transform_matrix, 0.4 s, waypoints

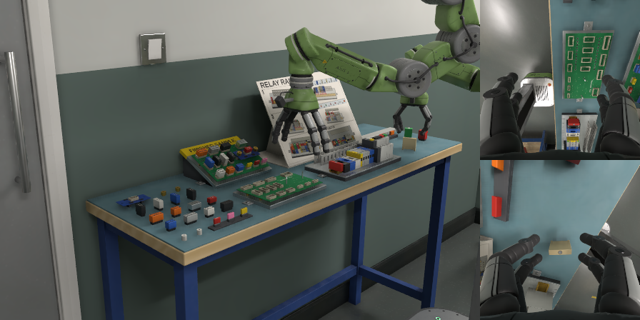R 334 -165 72, 0 1 -100, -94 -35 0, 62, tips 18 -39 147, 18 39 147, -18 39 147, -18 -39 147. L 279 518 163, 0 0 -100, 100 -4 0, 126, tips 18 74 147, 18 -74 147, -18 -74 147, -18 74 147. Base. Camera -622 1595 545, 69 -66 -29, -69 -72 -1
right matrix: 0.353 -0.936 0.000 0.334 -0.936 -0.353 0.005 -0.165 -0.005 -0.002 -1.000 0.072; gripper: 0.062; thumb: 0.018 -0.039 0.147; index: 0.018 0.039 0.147; middle: -0.018 0.039 0.147; ring: -0.018 -0.039 0.147
left matrix: 0.044 0.999 0.002 0.279 0.999 -0.044 0.000 0.518 0.000 0.002 -1.000 0.163; gripper: 0.126; thumb: 0.018 0.074 0.147; index: 0.018 -0.074 0.147; middle: -0.018 -0.074 0.147; ring: -0.018 0.074 0.147
base: 0.000 0.000 0.000

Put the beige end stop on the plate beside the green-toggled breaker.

right matrix: 0.354 -0.935 -0.001 0.335 -0.935 -0.354 0.001 -0.164 -0.002 0.001 -1.000 0.066; middle: -0.018 0.038 0.147; ring: -0.018 -0.040 0.147
left matrix: 0.046 0.999 -0.005 0.279 0.999 -0.046 -0.001 0.518 -0.002 -0.005 -1.000 0.163
base: 0.000 -0.001 0.000
